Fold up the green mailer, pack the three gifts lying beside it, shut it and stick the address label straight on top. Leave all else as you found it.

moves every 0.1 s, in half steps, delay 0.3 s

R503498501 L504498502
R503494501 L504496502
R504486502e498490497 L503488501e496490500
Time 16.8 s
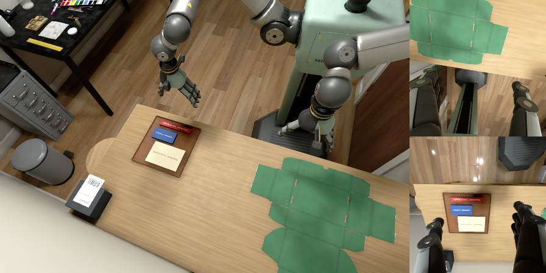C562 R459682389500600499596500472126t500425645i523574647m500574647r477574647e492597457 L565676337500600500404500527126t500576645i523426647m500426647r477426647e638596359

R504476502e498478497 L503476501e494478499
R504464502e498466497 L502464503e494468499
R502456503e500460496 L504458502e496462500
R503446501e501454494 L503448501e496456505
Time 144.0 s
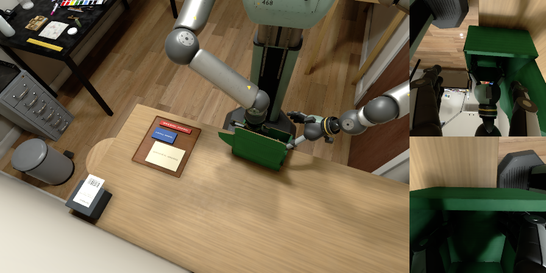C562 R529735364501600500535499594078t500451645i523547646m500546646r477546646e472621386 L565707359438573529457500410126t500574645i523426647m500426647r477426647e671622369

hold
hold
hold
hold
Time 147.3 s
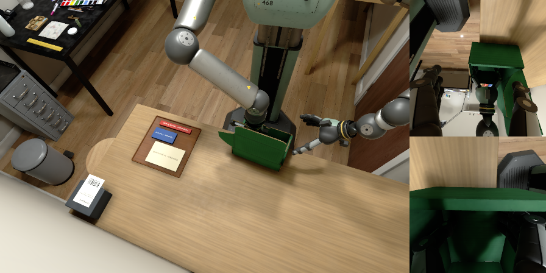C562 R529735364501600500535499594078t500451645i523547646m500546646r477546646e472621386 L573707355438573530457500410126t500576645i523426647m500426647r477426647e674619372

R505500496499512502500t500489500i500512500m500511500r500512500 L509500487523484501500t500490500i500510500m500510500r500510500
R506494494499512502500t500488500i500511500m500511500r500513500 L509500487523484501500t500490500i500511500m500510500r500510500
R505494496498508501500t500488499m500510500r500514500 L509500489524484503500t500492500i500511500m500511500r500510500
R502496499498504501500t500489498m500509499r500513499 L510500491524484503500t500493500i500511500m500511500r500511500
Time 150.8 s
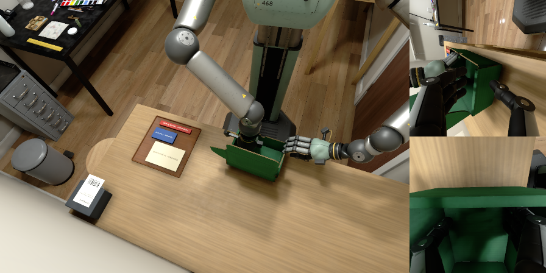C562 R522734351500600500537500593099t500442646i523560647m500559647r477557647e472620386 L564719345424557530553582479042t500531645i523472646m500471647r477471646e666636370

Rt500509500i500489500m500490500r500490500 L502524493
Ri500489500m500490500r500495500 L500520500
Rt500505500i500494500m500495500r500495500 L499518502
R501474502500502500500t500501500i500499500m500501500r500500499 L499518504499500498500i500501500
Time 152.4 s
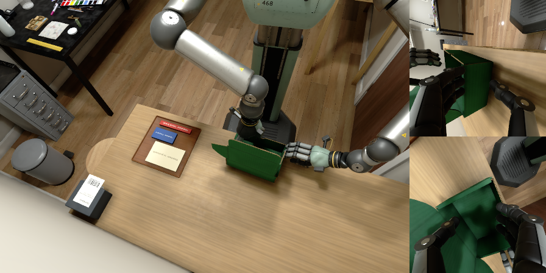C562 R521710355500600499580501560070t500456645i523543646m500543647r477543647e462609389 L565725342424555534550583476045t500531645i523468647m500468647r477469647e660640367

R412500546500556500500 Lr500510498
R411500544500554500500
R410502540502552499500 Li500510499
R410502526502544499500
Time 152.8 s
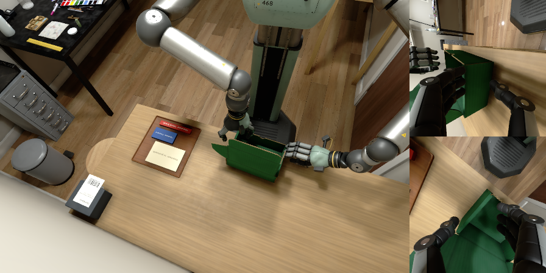C562 R507710363500600499598500522071t500455645i523544646m500544647r477544647e447610399 L565725342424555534550583476044t500531645i523470647m500470647r477470647e660639367

R403504505500532500500 Lr500509499
R399506485500522500500 Li500510499m500510499
R397506471500516500500e474492531 Lm500510498
R397506465501512502500 Li500510498
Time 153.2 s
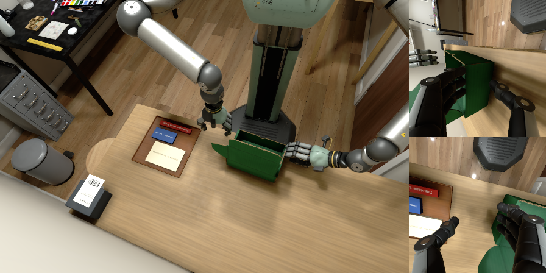C562 R487711370500600500599500486071t500455645i523544646m500544647r477544647e433611413 L565725342424555534550583476043t500531645i523470647m500470647r477471646e660639367

R397504465501512502500
R397506463500512500500 Li500510498
R397506465500512500500
R397506465498510501500
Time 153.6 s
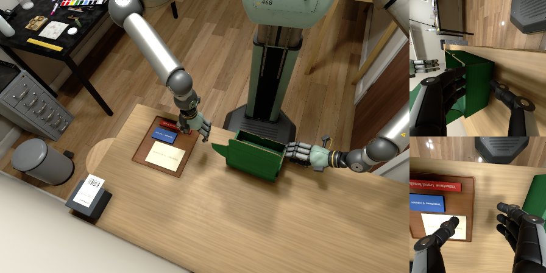C562 R465712363500600500597500475071t500455645i523544646m500544647r477544647e429610419 L565725342424555535550583476043t500531645i523471647m500471647r477471647e660639367

R397506463499510502500
R420504472501510502500
R464500486
R493500498 Li500510499m500510499
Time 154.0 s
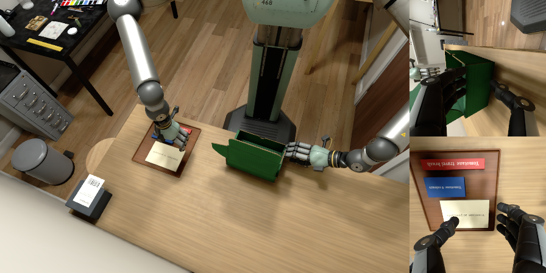C562 R443713355500600500594499466071t500455645i523544646m500544647r477544647e428611419 L565725342424555534550583476043t500531645i523471646m500471646r477471647e660639367

Lr500508499
hold
hold
hold
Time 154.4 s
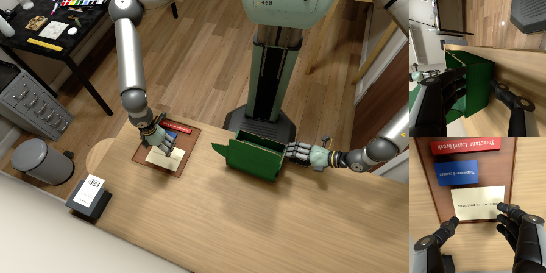C562 R435714352500600500593500463071t500455645i523544646m500544647r477544647e429612418 L565725342424555534550583476043t500531645i523471647m500471647r477471647e660639367

R504500499
Lr500508499
Li500510498
hold
Lm500510498
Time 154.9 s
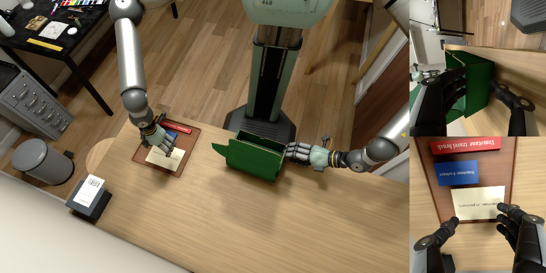C562 R435714352500600500593500463071t500455645i523544646m500544647r477544647e429612418 L565725342424555535550583476043t500531645i523471647m500471647r477471647e660639367

Rt500499500
Rt500490500i500509500m500509500r500509500
Rt500470497i500529498m500529498r500529498 Lr500507499
Rt500454488i500541492m500541492r500541492 Li500510498m500509498
Rt500453481i500548482m500547482r500545484
Rm500533483r500533483
Ri500518488
